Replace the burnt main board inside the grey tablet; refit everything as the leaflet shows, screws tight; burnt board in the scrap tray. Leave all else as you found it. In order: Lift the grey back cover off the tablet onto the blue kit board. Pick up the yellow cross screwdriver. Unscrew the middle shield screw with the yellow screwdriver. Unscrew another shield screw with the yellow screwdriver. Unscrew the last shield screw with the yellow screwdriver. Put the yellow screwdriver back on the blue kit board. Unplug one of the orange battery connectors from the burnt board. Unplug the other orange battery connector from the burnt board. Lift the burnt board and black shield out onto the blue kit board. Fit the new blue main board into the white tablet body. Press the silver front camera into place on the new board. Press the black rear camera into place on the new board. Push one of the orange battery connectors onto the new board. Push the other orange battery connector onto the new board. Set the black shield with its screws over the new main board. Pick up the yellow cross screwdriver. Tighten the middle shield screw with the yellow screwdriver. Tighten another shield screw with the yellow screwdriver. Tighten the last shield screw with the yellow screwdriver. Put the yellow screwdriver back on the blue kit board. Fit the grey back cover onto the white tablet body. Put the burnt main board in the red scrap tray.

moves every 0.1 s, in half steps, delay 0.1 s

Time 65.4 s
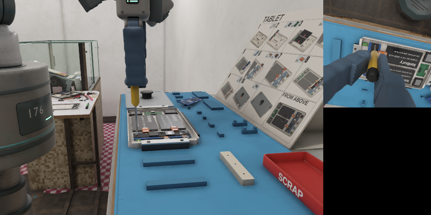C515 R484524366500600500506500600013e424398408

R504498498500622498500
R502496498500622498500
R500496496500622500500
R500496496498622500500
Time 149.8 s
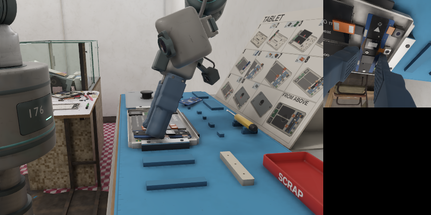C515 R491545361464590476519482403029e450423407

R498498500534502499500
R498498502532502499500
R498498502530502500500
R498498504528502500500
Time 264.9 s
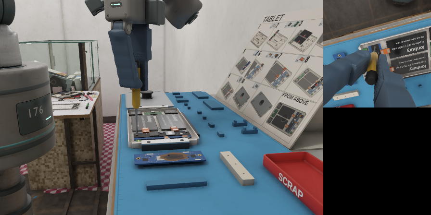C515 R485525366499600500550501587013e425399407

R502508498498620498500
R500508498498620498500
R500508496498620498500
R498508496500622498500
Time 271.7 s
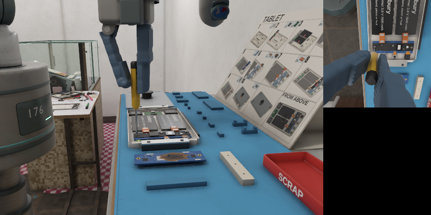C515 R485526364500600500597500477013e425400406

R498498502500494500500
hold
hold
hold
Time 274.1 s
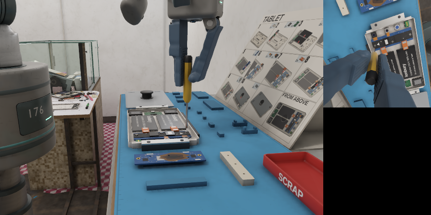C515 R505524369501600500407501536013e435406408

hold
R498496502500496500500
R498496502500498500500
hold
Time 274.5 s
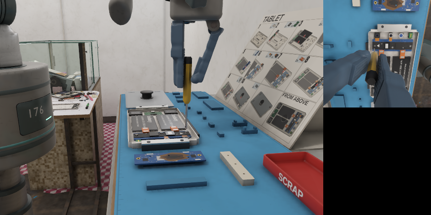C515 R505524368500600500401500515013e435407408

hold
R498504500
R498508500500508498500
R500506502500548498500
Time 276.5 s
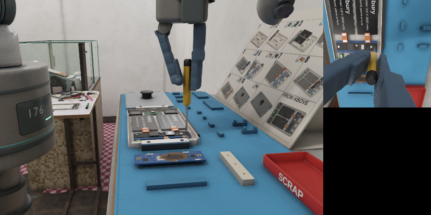C515 R508525367500600500597500474012e438409407

R496504498500620498500
R494504498500620500500
R494504500500618500500
R492504501500618500500
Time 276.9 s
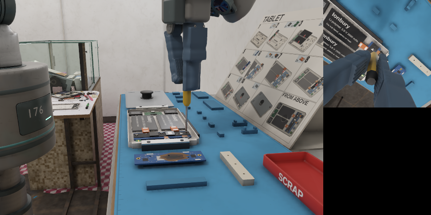C515 R507525366500600500543500410012e437409406

R492504503500612498500
R494504502500572500500
R498504502500528500500
hold
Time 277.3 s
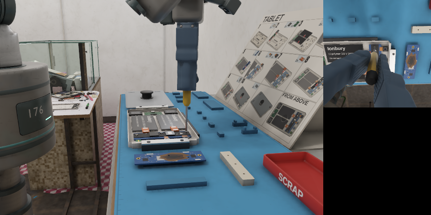C515 R506525366500600500481500402013e437409406

hold
R498496502
R498488502500496500500
R500488502500470500500
R500490502500438500500
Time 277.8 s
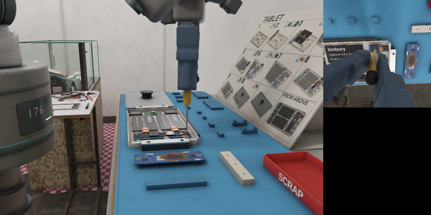C515 R506525366500600500481500402013e436408406

R502496504500408498500
R504496504500388498500
R504498506498380498500
R505496508498378500500
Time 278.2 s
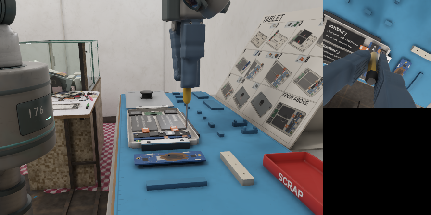C515 R507524366500600500541500409013e437408406

R503496508500378500500
R501496508500378500500
R499498508500378498500
R499498510500378500500
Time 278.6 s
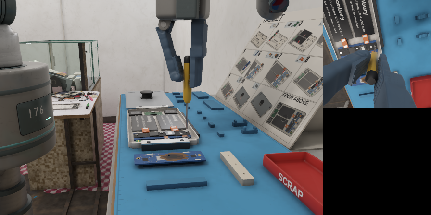C515 R508524367500600500597500475013e437409407

R497496508500378500500
R497498508500378500500
R494496506502378500500
R492496507500378502500
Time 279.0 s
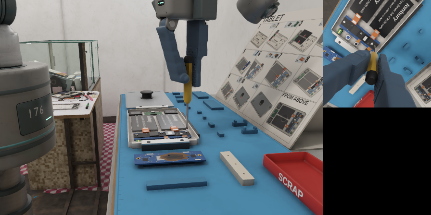C515 R508524368501600499580500560013e437408408

R490496505500378500500
R490498505500378500500
R492498503500378502500
R492498501500378502500
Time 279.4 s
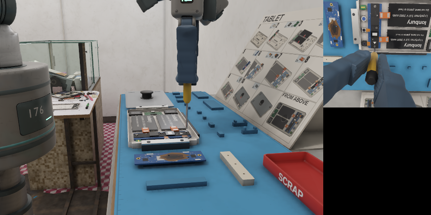C515 R507524369501600500503500600013e436407408

R494498498500378502500
R492498497500378500500
R494498496498378500500
R496500496498386500500
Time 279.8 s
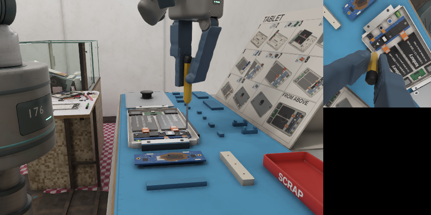C515 R505524369500600501424500565013e435407408

R496506500498426500500
R498510502500480500500
R498506504500544500500
R501504508500592500500
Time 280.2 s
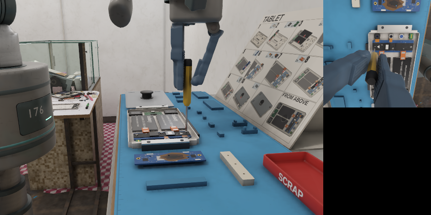C515 R505525368500600500401500517013e436407407

R503504508500616500500
R503504508500620500500
R504504506500620498500
R504504506500620498500
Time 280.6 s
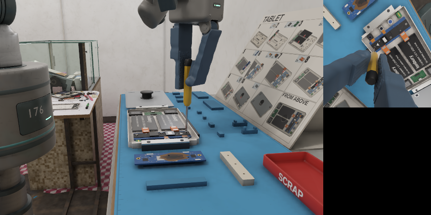C515 R506525369499600499439500579013e437408408

R504504504502620498500
R504504502502620496500
R504504500500620496500
R504504500500620498500
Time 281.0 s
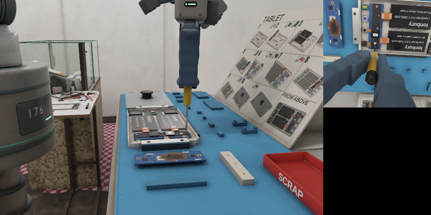C515 R507525369499600500521500598013e437408408

R504504498500620498500
R502504498500620498500
R502504498498620498500
R500504496498622498500
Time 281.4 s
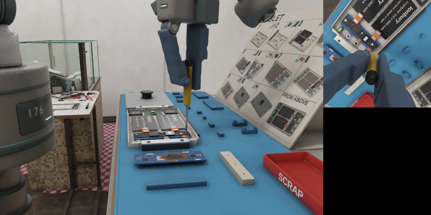C515 R508525368499600500588501548012e438409407

R498504496498622498500
R498504496500620498500
R496504496498620498500
R494504498498620498500
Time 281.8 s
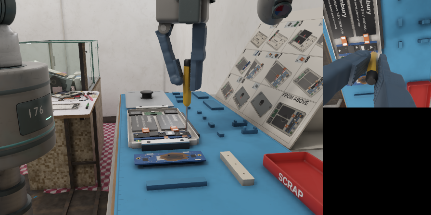C515 R508525367500600500593500463012e438410406

R494504498498620498500
R494504498500620500500
R494504500500620500500
R492504503500614500500
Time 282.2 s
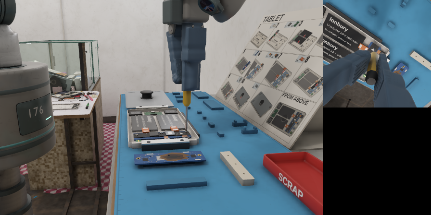C515 R507525366500600500533500406013e437409406

R494504502498574498500
hold
hold
R498504502500502500500
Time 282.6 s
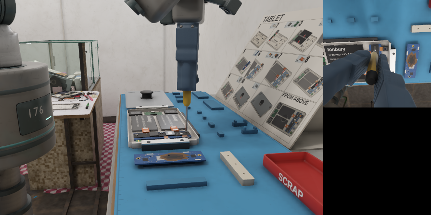C515 R506525366500600499480499402013e437409406

hold
R498502502
R498496502
R498488502500496500500
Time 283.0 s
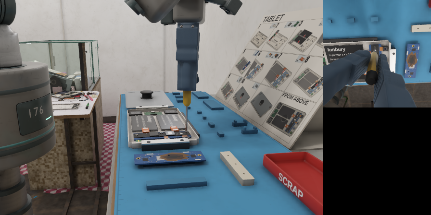C515 R506525366500600500480500402013e437409406

R500488502500470500500
R500492502500438500500
R502496504500408500500
R504496504500388498500
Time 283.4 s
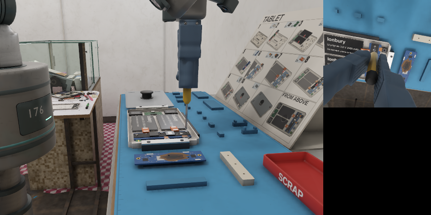C515 R507524366500600500510500401013e437408407

R504496506500380498500
R504496506500378498500
R503498508500378500500
R501498508500378500500
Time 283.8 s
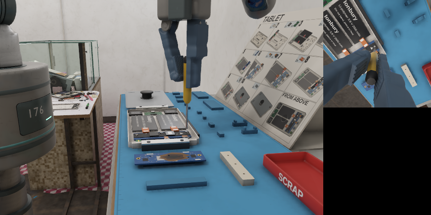C515 R508524367500600500583500444013e437409407

R501498508500378500500
R499496510500378498500
R497496510500378500500
R495496508500378500500
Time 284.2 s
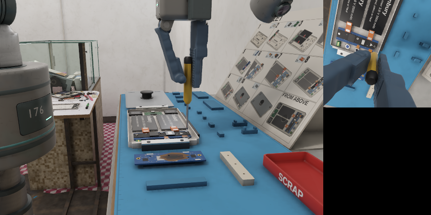C515 R508524368501600500595499530013e437408407

R494498506500378500500
R492498507500378500500
R492496505500378502500
R492496505500378502500
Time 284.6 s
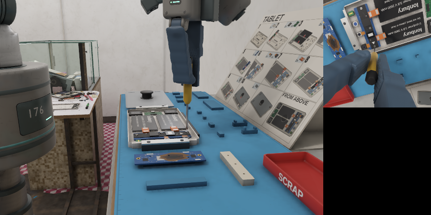C515 R507524369501600500536500593013e436407408

R492498503500378502500
R490498501500378500500
R492496499500376500500
R492496497500376502500
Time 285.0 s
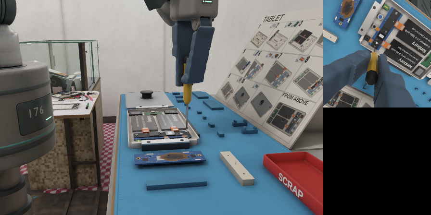C515 R506524369501600500450500587013e436407408

R494500496498378502500
R496504496498386500500
R496506498498428500500
R496508502500480500500
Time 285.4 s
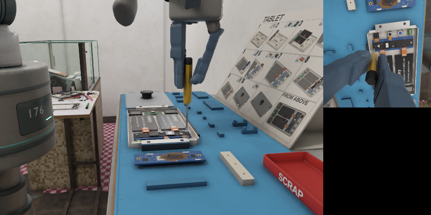C515 R505525368500600500402500520013e435407408

R500506506500544500500
R501504508500592500500
R503504508500616500500
R503504508500620498500
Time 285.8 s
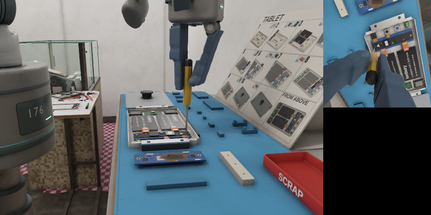C515 R505525369500600499417500556013e436407408

R504504506502620498500
R504504504502620498500
R504504504502620498500
R504504502500620498500
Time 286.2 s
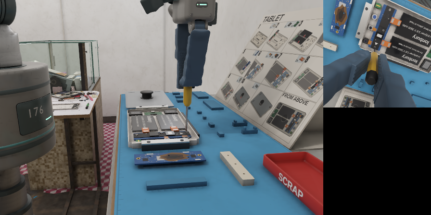C515 R507525369499600500489500599013e437408408

R504504502500620498500
R504504500500620498500
R504504498500620498500
R502504498500620498500
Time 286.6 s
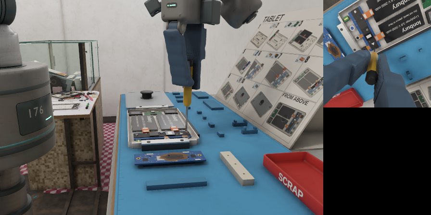C515 R508525369499600500569501573013e438409408

R502504498498620498500
R500504496498620498500
R498504496498620498500
R498504496500620498500
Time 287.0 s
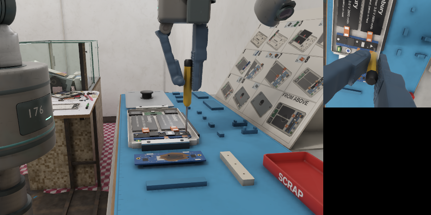C515 R508525368499600500600501506012e438410407

R496504496498620498500
R496504498498620498500
R494504498498620498500
R494504498500620498500
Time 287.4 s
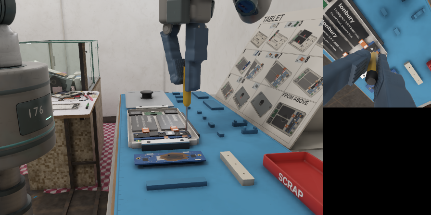C515 R508525366500600500561500421012e438409406

R492504501500620500500
R492504503500612500500
R494504502500572500500
R498504502500530500500
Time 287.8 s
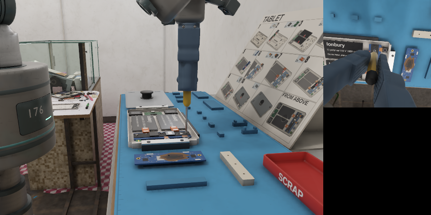C515 R506525366500600500485500401013e437409406

R498504502
hold
R498502502
R498496502
R498488502500496500500
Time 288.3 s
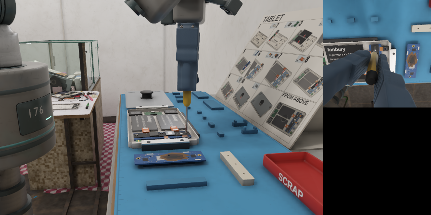C515 R506525366500600500480500402013e437409406

R500488502500470498500
R500490502500438498500
R502496504500408500500
R504496504498388500500
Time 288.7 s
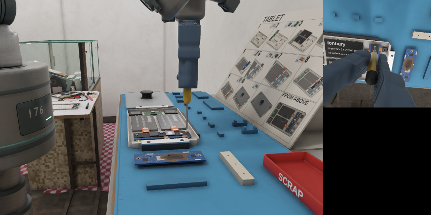C515 R507524366500600500502500400013e436408406

R506498506498378500500
R504496506500378498500
R503498508500378498500
R501498508500378500500
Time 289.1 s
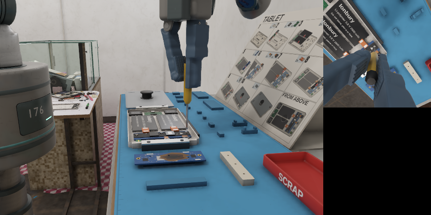C515 R508524367500600500577500436013e437409407

R499498510500378500500
R499496510500378500500
R497496508500378500500
R495496508500378500500
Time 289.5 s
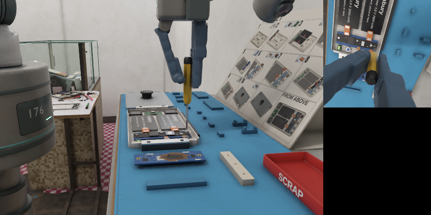C515 R508524368500600499598500519013e437408408

R495498508502378500500
R492496507502378502500
R492496505500378502500
R492498503500378500500
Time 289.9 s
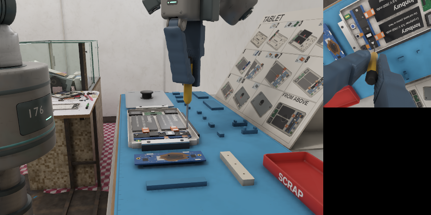C515 R507524369500600500546500589013e437408408

R490498503500378500500
R490496501500378500500
R492496499500378500500
R494498498498378502500
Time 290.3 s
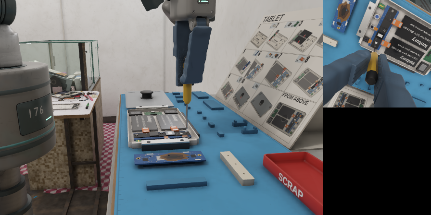C515 R506524369501600500460500591013e436407408

R494500496498378502500
R496502496498386502500
R496506498500426500500
R498510502500480500500
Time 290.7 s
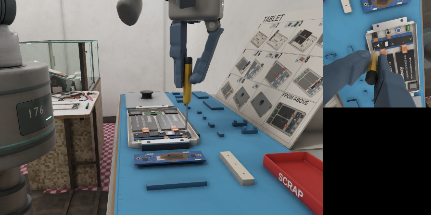C515 R505524368500600500404500528013e436407407

R500506504498544500500
R501504508500592500500
R503504508500614498500
R503504508500620498500
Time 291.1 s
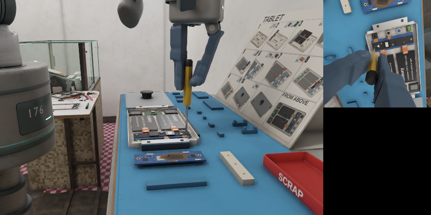C515 R505525368500600499412500547013e436408408

R504504506500620498500
R504504504502620498500
R504504504502620498500
R504504502500620496500
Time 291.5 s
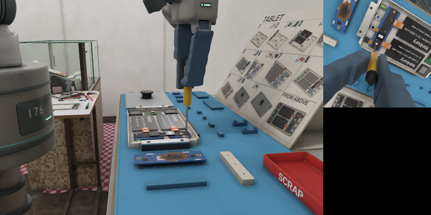C515 R507525369499600499478501598013e437408408

R504504502500620498500
R504504500500620498500
R504504498500620498500
R502504498500620496500
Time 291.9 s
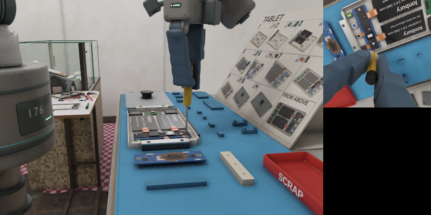C515 R508525369499600500560501580013e438409407

R500504498498620496500
R500504496498622498500
R500504496500622498500
R498504496500620498500
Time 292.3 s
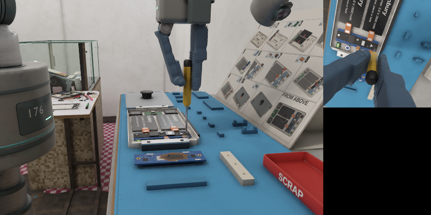C515 R508525368500600500600500506013e438409407

R496504496498620498500
R496504498498620498500
R494504498500620500500
R494504498500620500500
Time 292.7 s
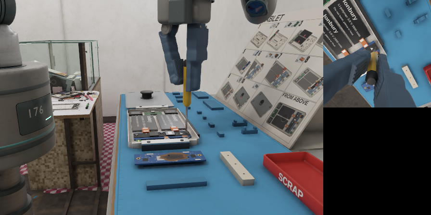C515 R508525366500600500569500428012e438410406

R492504501500620498500
R492504503498614498500
R494504502498574500500
hold
